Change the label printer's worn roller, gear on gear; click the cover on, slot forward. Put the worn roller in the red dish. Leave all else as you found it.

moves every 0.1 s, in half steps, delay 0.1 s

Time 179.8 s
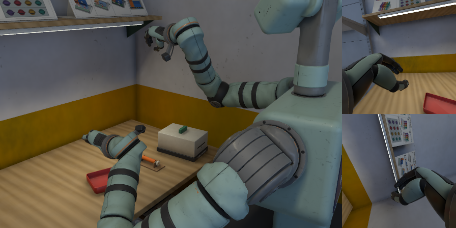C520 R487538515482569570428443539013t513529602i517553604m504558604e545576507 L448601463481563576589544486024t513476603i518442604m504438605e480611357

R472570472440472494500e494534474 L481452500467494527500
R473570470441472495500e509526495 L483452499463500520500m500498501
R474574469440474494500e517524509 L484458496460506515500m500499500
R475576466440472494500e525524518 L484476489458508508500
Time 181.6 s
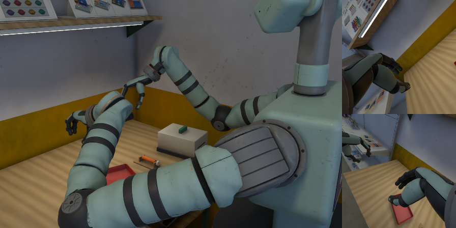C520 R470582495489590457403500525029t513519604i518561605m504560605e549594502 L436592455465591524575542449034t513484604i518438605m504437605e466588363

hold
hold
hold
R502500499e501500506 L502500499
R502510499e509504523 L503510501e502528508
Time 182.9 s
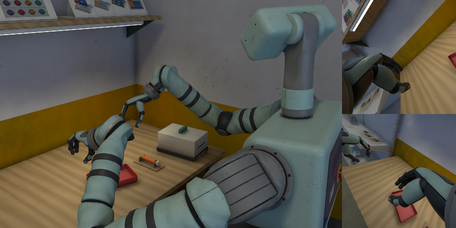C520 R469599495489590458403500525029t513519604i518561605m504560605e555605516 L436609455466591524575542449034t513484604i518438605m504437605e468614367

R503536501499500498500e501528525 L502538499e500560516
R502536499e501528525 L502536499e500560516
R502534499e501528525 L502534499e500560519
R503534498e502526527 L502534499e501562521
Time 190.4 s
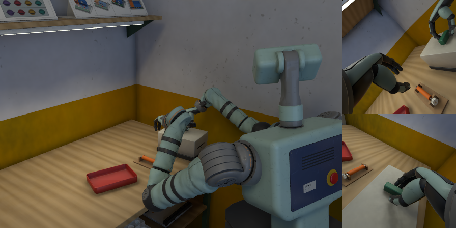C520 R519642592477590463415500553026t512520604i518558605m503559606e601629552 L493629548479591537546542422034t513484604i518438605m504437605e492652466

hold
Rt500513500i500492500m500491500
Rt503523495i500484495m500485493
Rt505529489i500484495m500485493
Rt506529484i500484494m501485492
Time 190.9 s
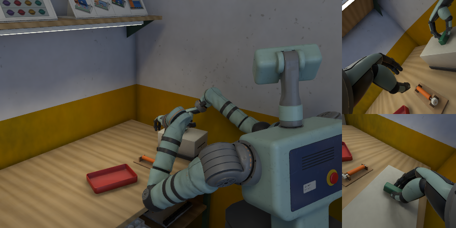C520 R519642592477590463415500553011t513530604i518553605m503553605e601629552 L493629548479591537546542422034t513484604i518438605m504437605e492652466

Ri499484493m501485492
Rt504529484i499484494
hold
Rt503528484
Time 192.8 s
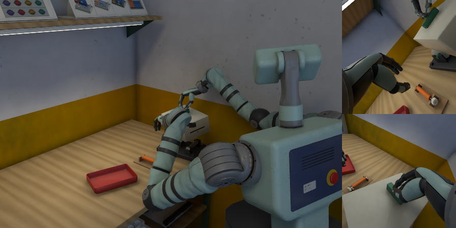C520 R519618592477590463415500553000t516537601i519544602m500552603e598615555 L493629548479591537546542422034t513484604i518438605m504437605e492652466

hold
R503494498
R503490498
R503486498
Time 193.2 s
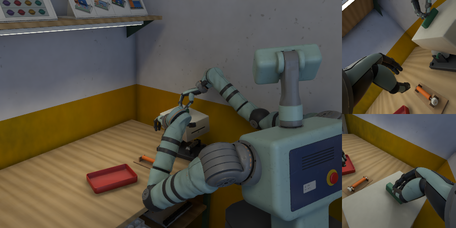C520 R519618592477590463415500553000t515536601i519544602m502553604e598615555 L493629548479591537546542422034t513484604i518438605m504437605e492652466

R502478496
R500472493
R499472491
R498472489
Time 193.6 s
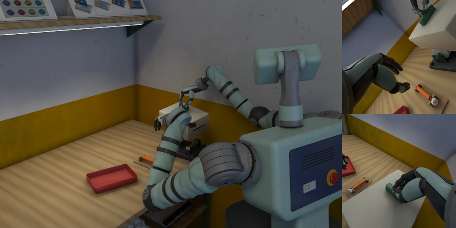C520 R519615592477590463415500553000t515536601i519544602m502553604e598612556 L493629548479591537546542422034t513484604i518438605m504437605e492652466

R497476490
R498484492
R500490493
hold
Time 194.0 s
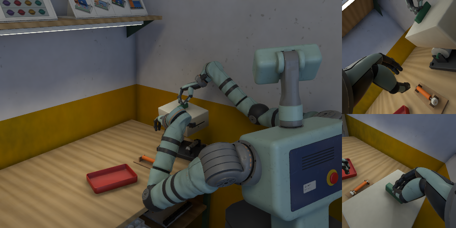C520 R518611590477590463415500553000t515536601i519544602m502553604e597610555 L493629548479591537546542422034t513484604i518438605m504437605e492652466

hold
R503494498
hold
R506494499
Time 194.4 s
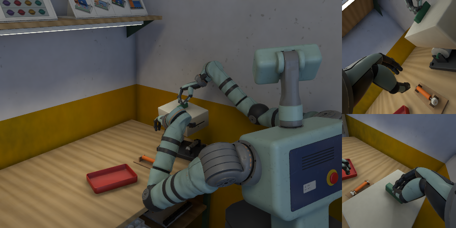C520 R517610590477590463415500553000t515536601i519544602m502553604e597610555 L493629548479591537546542422034t513484604i518438605m504437605e492652466

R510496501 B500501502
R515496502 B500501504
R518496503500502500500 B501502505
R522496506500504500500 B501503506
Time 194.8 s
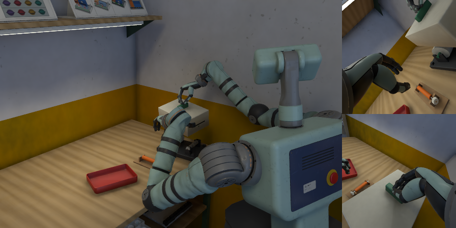C520 R518610590477590463415500552000t515536601i519544602m502553604e597610556 L492629547479591537546542422034t513484604i518438605m504437605e492652465

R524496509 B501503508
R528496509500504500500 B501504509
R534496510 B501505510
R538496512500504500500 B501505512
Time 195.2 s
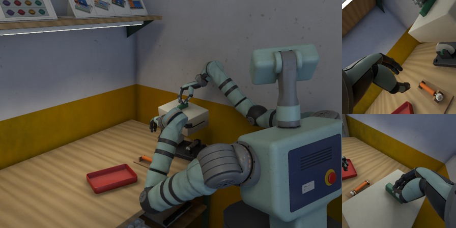C520 R518610590477590463415500553000t515536601i519544602m502553604e596613557 L488629545478591536548542423034t513484604i518438605m504437605e490652463

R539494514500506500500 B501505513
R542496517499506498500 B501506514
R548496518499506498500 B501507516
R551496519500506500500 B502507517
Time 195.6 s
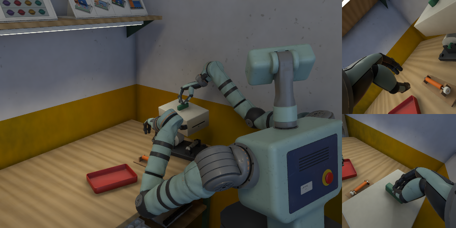C520 R518610590477590463415500553000t515536601i519543602m502553604e594615558 L482629539476591535551542425034t513484604i518438605m504437605e487652457

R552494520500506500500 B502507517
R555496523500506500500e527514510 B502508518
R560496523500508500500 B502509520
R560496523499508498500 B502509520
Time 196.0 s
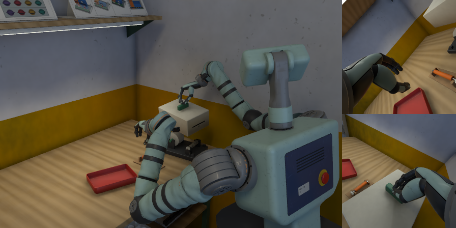C520 R518610590477590463415500552000t515536601i519543602m502553604e592619560 L474629532475591534555542428034t513484604i518438605m504437605e483652450

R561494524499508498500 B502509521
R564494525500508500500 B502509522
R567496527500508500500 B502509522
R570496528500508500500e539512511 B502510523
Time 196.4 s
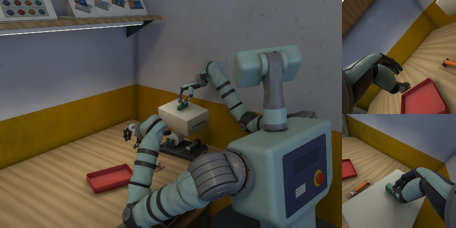C520 R518610590477590463415500553000t515536601i519543602m502553604e590622562 L464629522472591532560542432034t513484604i518438605m504437605e479652442

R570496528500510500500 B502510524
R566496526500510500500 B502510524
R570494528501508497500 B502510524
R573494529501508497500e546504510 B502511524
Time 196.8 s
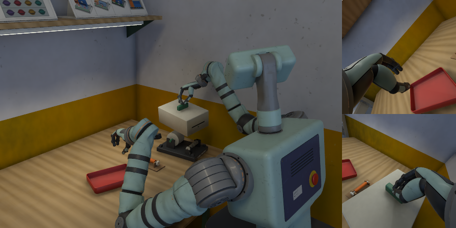C520 R518610590476590463415499553000t515536601i519543602m502553604e587625563 L455629511470591530564542436034t513484604i518438605m504437605e475652431

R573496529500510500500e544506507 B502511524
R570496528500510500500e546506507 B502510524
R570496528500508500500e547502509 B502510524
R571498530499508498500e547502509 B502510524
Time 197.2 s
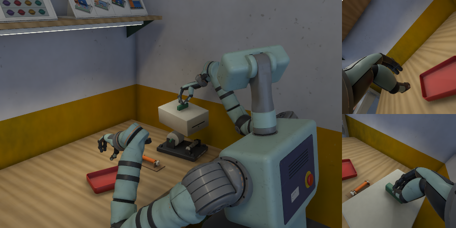C520 R518610590476590463415499552000t515536601i519543602m502553604e585626563 L446629498468591528569542441034t513484604i518438605m504437605e472652420

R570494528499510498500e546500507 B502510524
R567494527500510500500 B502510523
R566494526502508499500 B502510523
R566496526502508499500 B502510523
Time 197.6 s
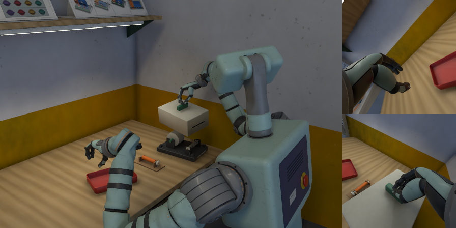C520 R518610590476590462415500552000t515536601i519543602m502553604e584627563 L438629485466591525573542446034t513484604i518438605m504437605e470652409

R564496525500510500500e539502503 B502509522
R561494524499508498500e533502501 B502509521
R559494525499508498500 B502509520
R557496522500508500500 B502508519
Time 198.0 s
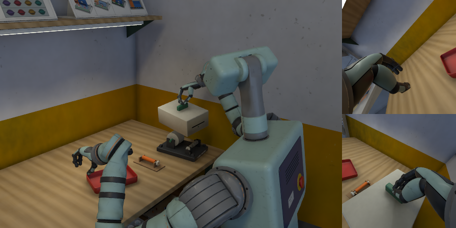C520 R518610590477590462415500552000t515536601i519543602m502553604e582627561 L431629473464591523577542452034t513484604i518438605m504437605e468652399

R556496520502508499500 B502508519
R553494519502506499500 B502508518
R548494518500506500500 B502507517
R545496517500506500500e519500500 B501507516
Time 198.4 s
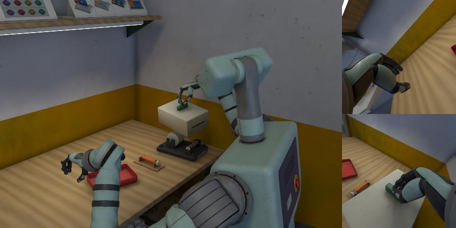C520 R517610590477590463415500552000t515536601i519543602m502553604e581626560 L426629462463591521579542456034t513484604i518438605m504437605e467652390

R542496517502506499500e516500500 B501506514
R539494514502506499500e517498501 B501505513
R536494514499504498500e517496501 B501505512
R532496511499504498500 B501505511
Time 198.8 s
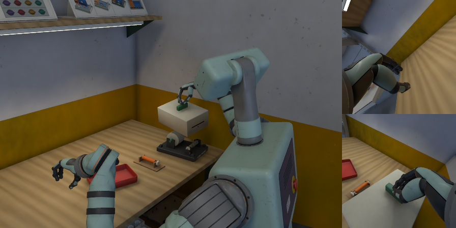C520 R517610590477590463415499552000t515536601i519543602m502553604e578627558 L423629453462591519581542460034t513484604i518438605m504437605e467652384

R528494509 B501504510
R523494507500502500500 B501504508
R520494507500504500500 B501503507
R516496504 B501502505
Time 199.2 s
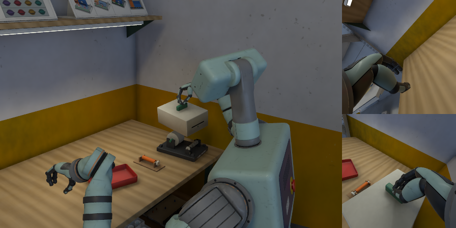C520 R517610590477590462414500552000t515536601i519543602m502553604e577626557 L421629447462591518582542462034t513484604i518438605m504437605e467652379

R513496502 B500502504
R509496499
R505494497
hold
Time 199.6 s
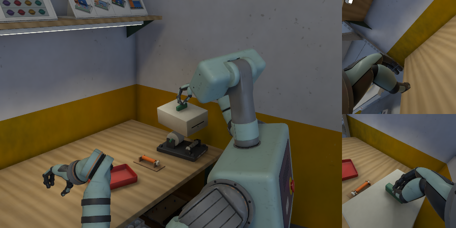C520 R517611589477590462414500552000t515536601i519543602m502553604e577626556 L420629444461591517583542463034t513484604i518438605m504437605e467652377

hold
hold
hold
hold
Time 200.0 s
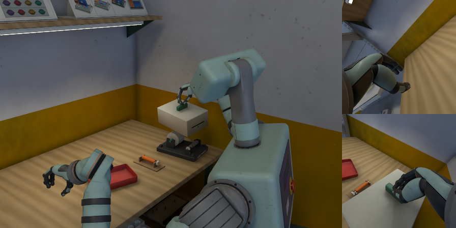C520 R517611590477590462414500552000t515536601i519543602m502553604e577626556 L420629444461591517583542463034t513484604i518438605m504437605e467652377

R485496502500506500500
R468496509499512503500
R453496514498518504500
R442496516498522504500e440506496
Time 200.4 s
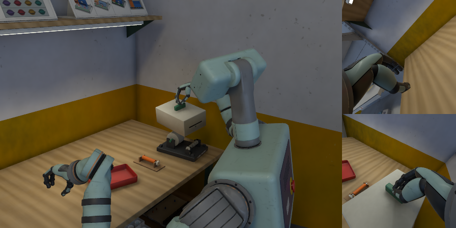C520 R513611591475589463417500555000t515536601i519543602m502553604e574626556 L420629444461591517583542463034t513484604i518438605m504437605e467652377

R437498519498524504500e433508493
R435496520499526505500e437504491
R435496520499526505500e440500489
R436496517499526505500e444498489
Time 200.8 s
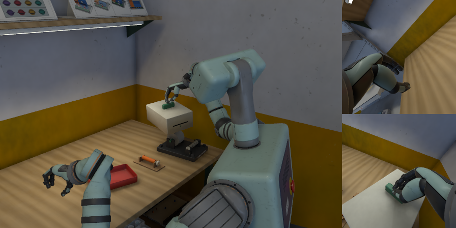C520 R499611596467588465428500569000t515536601i519543602m502553604e561626555 L420629444461591517583542463034t513484604i518438605m504437605e467653377

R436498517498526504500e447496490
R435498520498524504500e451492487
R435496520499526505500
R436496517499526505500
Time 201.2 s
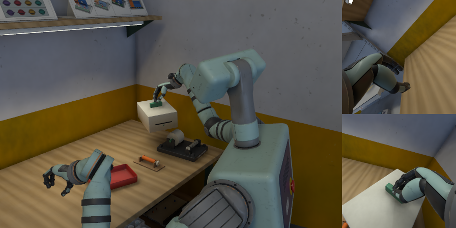C520 R484612601458586470442500581000t515536601i519543602m502553604e550625553 L420629444461591517583542463034t513484604i518438605m504437605e467653377

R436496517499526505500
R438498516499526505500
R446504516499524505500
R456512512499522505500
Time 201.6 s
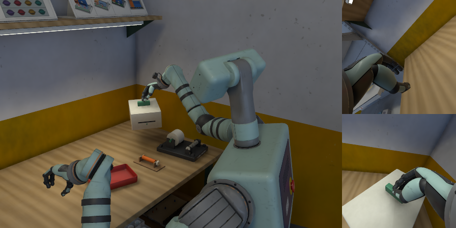C520 R470612606451584476458501591000t514536601i519543602m502553604e541620551 L420629444461591517583542463034t513484604i518438605m504437605e467652377

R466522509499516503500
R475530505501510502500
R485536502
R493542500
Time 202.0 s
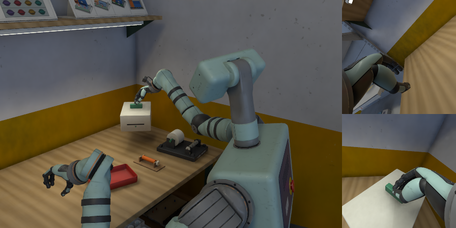C520 R461618609447583481469501595000t514536601i519543602m502553604e537620549 L420629444461591517583542463034t513484604i518438605m504437605e467652377

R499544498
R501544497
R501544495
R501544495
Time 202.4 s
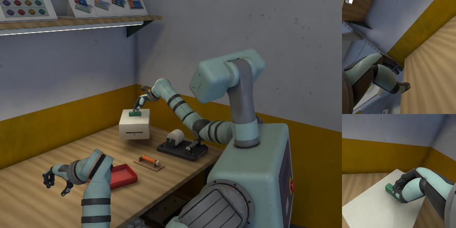C520 R460629610446582482470501595000t514536601i519543602m502553604e538626548 L420629444461591517583542463034t513484604i518438605m504437605e467652377

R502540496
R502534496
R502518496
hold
